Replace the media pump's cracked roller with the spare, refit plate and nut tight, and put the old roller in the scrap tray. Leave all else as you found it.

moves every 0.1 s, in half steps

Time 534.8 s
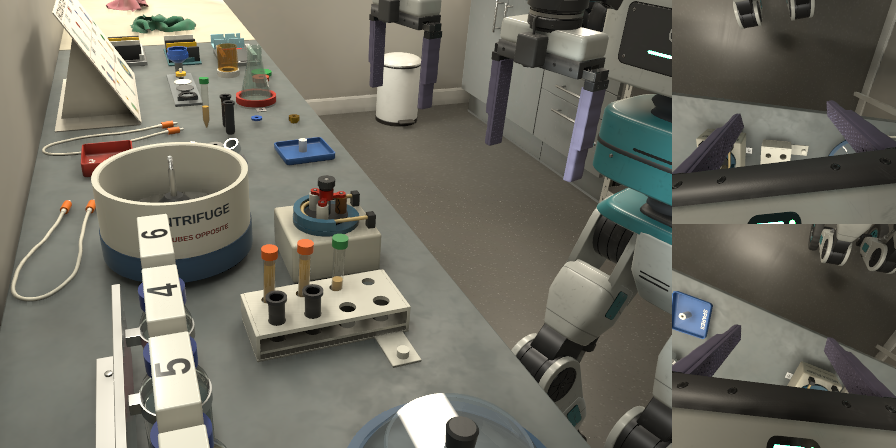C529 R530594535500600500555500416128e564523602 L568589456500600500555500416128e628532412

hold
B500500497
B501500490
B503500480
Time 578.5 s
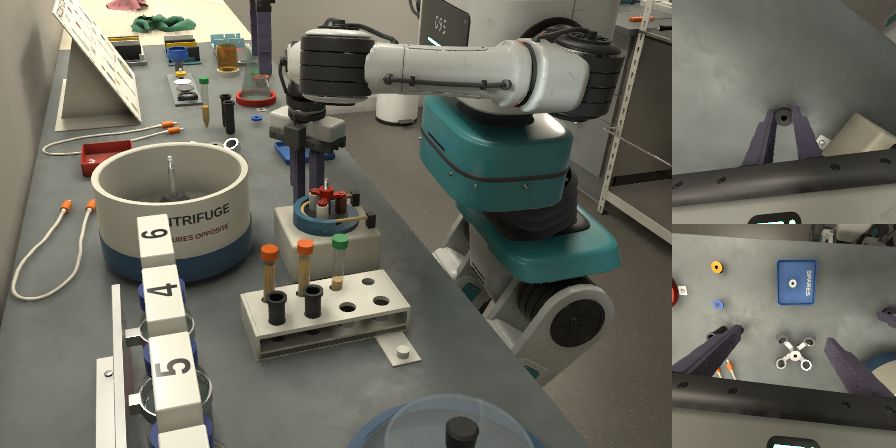C529 R465593583500600500521500402128e520523634 L491642517500600500583500444024e502556445

hold
L500500500500500500500
hold
L500500500500500500516
hold
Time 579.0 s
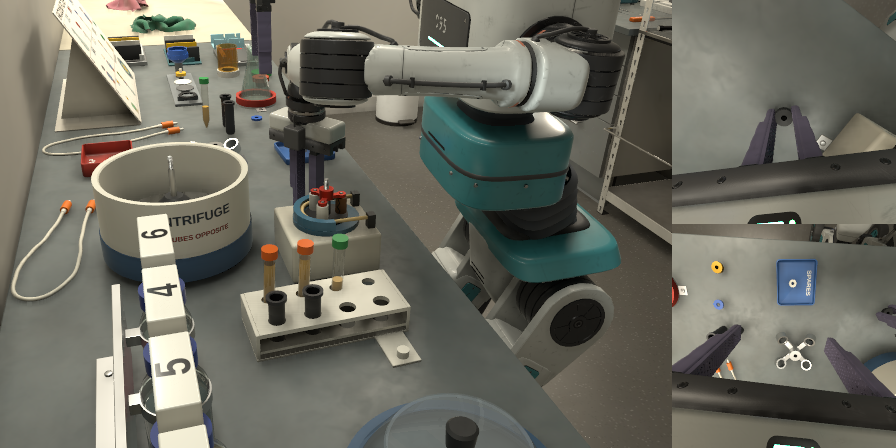C529 R465593583500600500521500402128e520523634 L490642517500600500583500444024e502556445

hold
hold
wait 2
L500498500
L500486500
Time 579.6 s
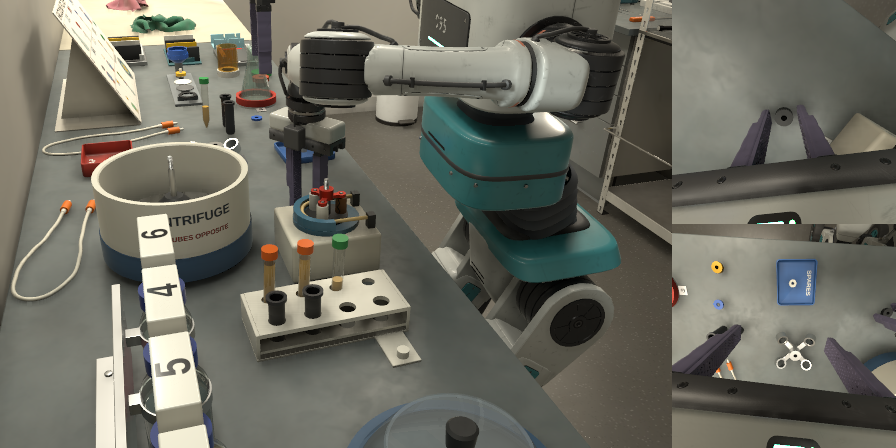C529 R465593583500600500521500402128e520523634 L490642517500600500583500444040e502556445

L500472500
L500456500
L500442500
L500422500
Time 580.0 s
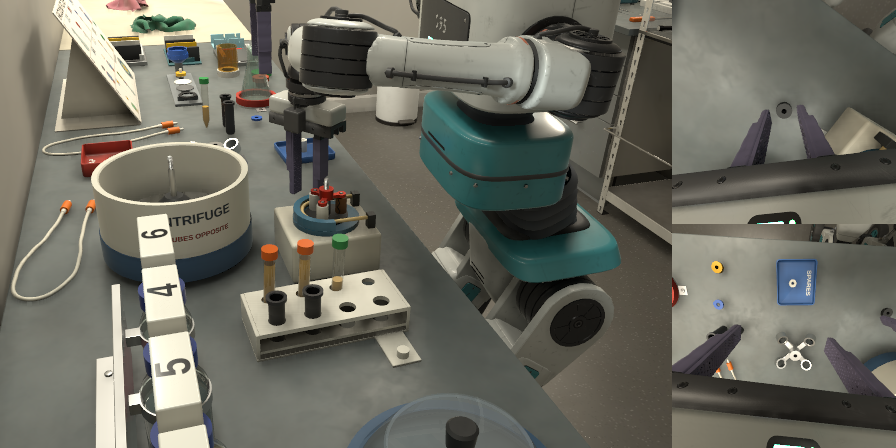C529 R465593583500600500521500402128e520523634 L491632517500600500583500444040e503552444

L501408496e510448491
L504400491500504500500
L504400483500510500500
L507410468500518498500
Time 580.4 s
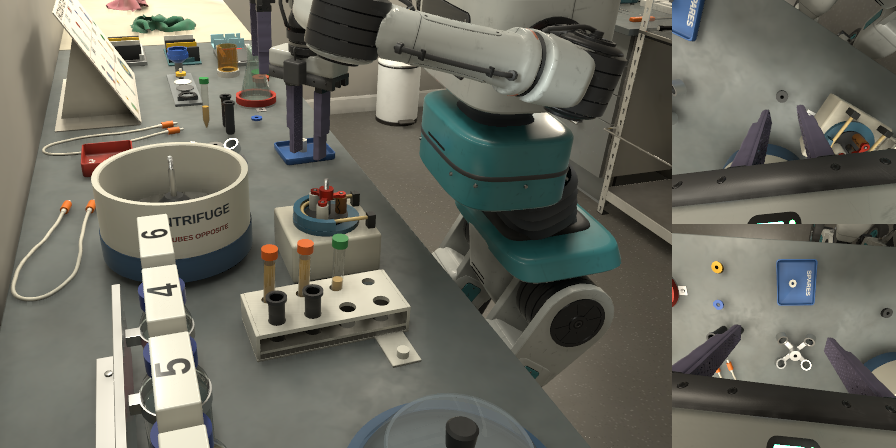C529 R465593583500600500521500402128e520523634 L491611515499600500581501441040e506541441

L511426452500524498497
L515454439500530500500
L517480430500534500500
L518496428498536499500
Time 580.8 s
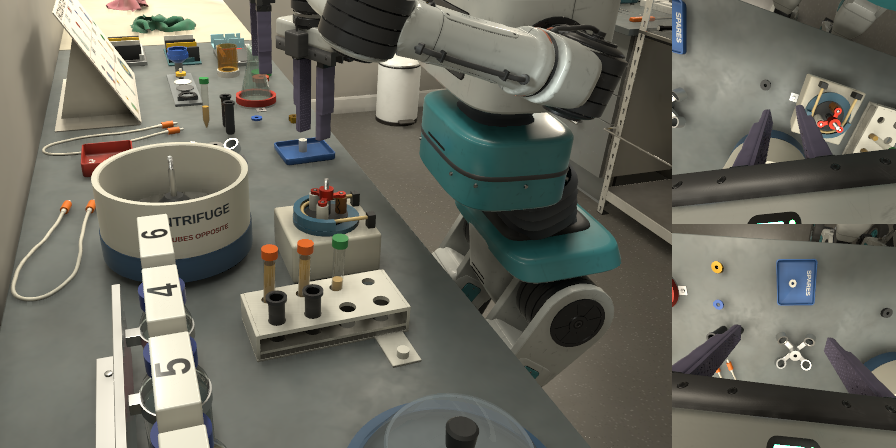C529 R465593583500600500521500402128e520523634 L494600502499600501566501425037e510538428

L516502428498536499500e528508436
L516504428498536499500
L517506430500536500500
L516520437500532500500
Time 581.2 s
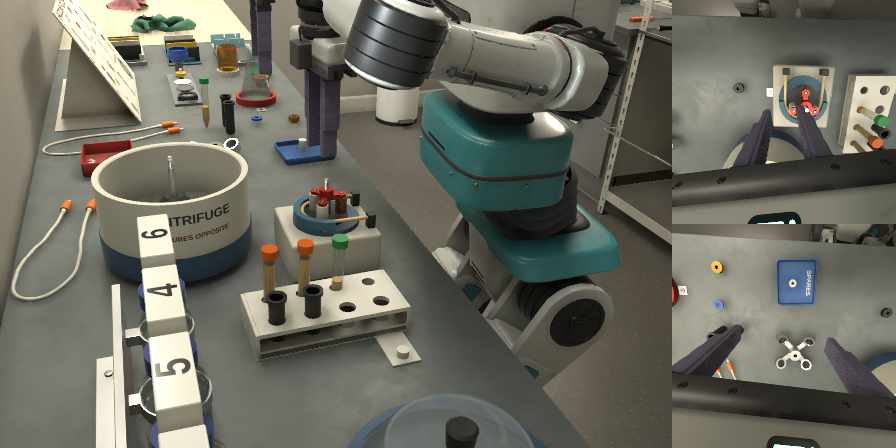C529 R465593583500600500521500402128e520523634 L498601487500600501542501409037e517541414

L514534443498526499500
L508548465498516499500
L501554487
L500544498500502500500
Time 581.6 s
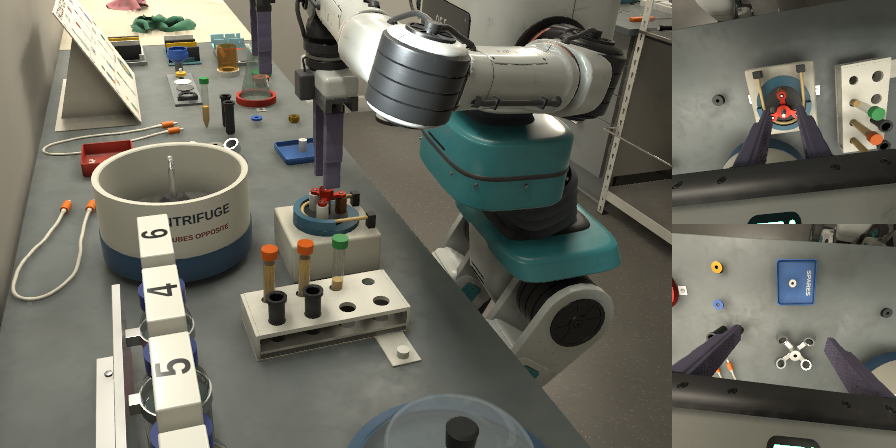C529 R465593583500600500521500402128e520523634 L499610479500600500530500405037e521548407

L500528500
L500512502
L500504502
hold
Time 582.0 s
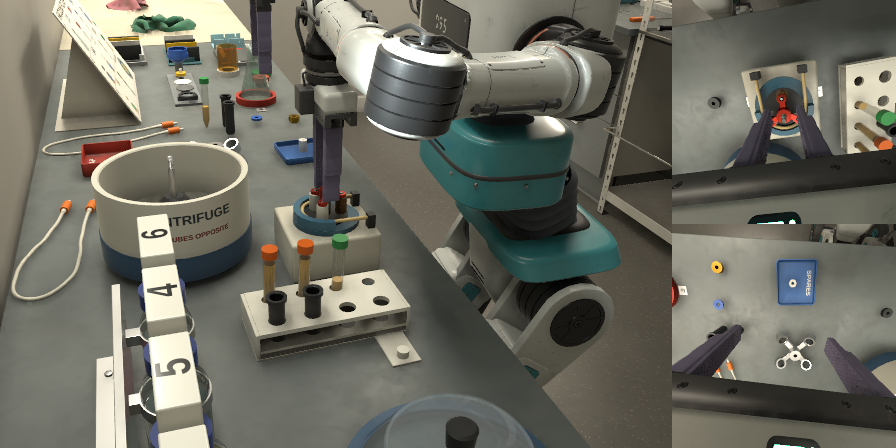C529 R465593583500600500521500402128e520523634 L499614479500600500530500404037e521550406

L500500500500500500473
hold
hold
hold
hold
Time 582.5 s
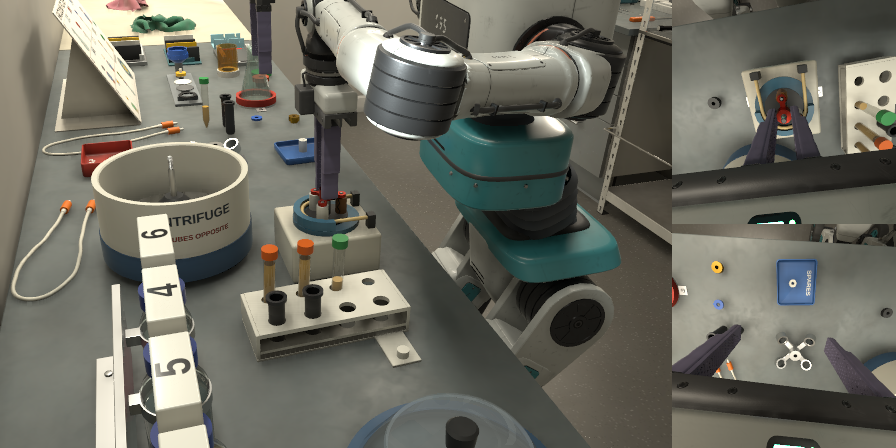C529 R465593583500600500521500402128e520523634 L500614479500600500530500404021e521550406

hold
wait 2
R500500500500500500460 L500488500
R500500500500500500460 L500474500
R500500500500500500460 L500458500
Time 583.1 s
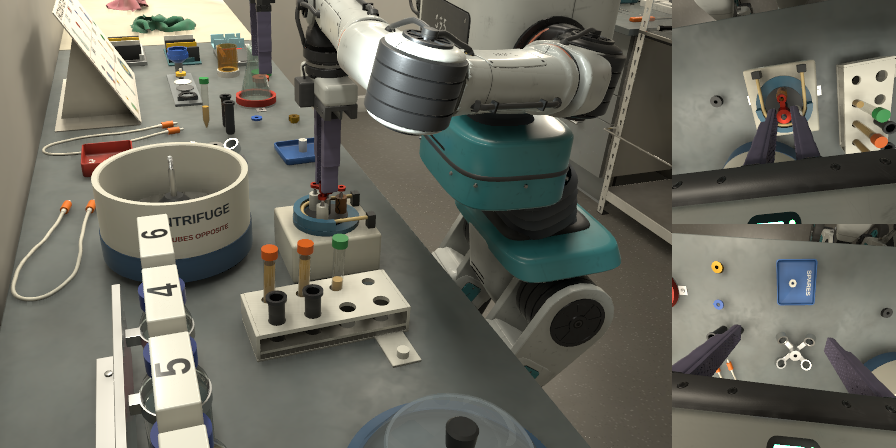C529 R465593583500600500521500402128e520523634 L500610479500600501530501404021e521548406

L501450496
L506446480
L510450457e536472471
L519462430e558484450
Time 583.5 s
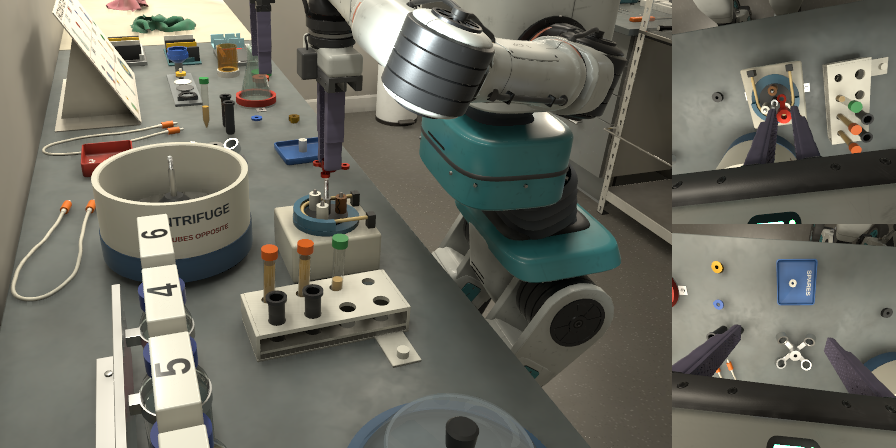C529 R465593583500600500521500402128e520523634 L501600474500600501530501404021e525543403

L525476412e570506439
R500500500500500500460 L525488404e578518439
R500500500500500500460 L524494402
R500500500500500500473 L524498402
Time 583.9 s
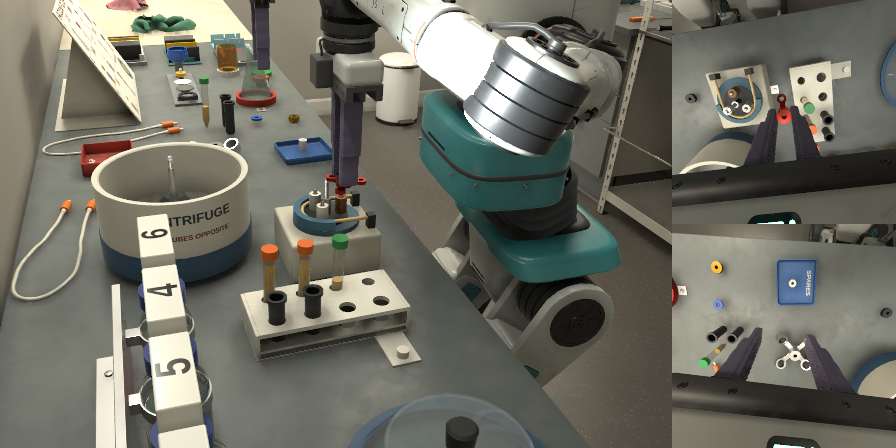C529 R465594583500600500521500402066e520523634 L506597454500600501530501404021e543546390

L526500401
L524500402
L525500404
L524500408
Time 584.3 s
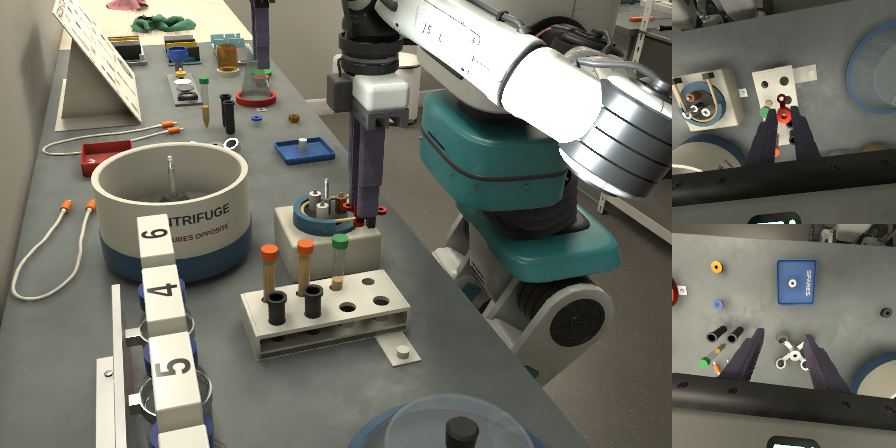C529 R465593583500600500521500402060e520523634 L512597430500600501529501404021e563552381

L520500417
L515500439
L510500463
L504500483
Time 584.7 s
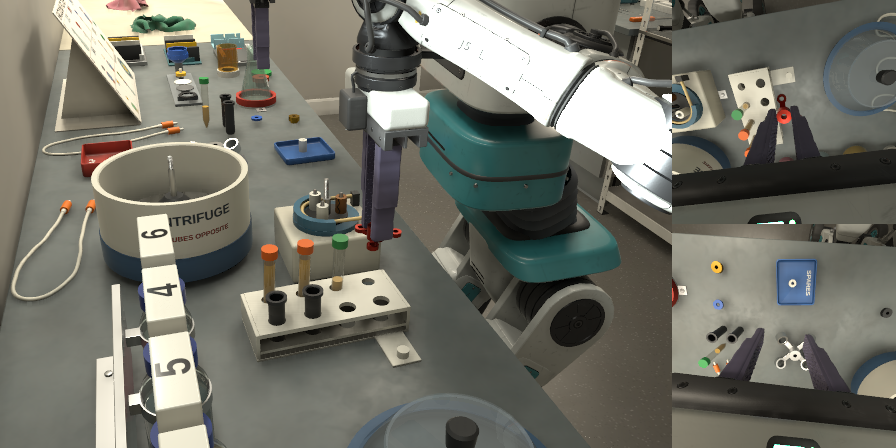C529 R465593583500600500521500402060e520523634 L515597418500600501530501404021e574555380

hold
hold
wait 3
R500500500500502500500
R501500498496504501500
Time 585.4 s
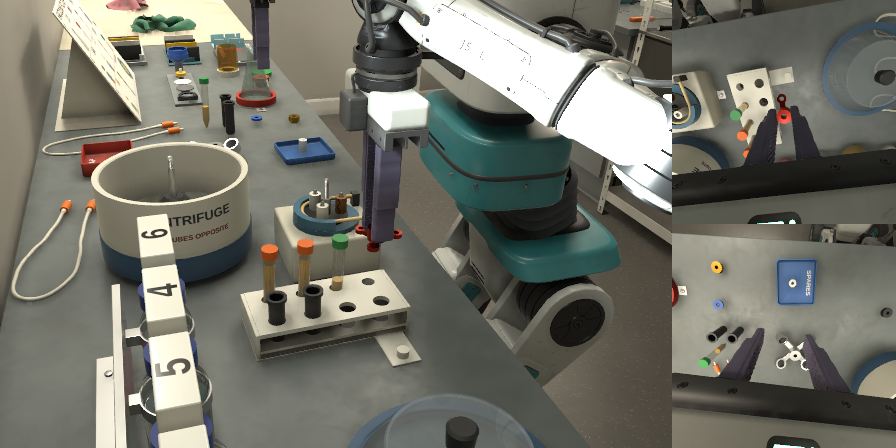C529 R465594583500600500520500402060e520523634 L515597418500600500530500404021e574555380

R501500494492508502500
R500500490488512501500
R501500485484518502500
R500498484478522503500
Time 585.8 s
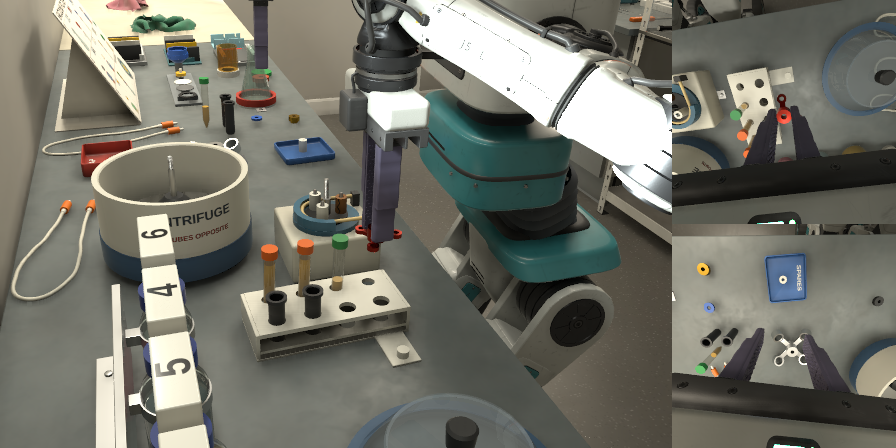C529 R465593581499600493513493401060e522526637 L515597418500600500530500404021e574555380

R501496477474526502500
R500492471469528499500e522532526
R500490465465530498500e525538527
R499486461460534497500e525550529
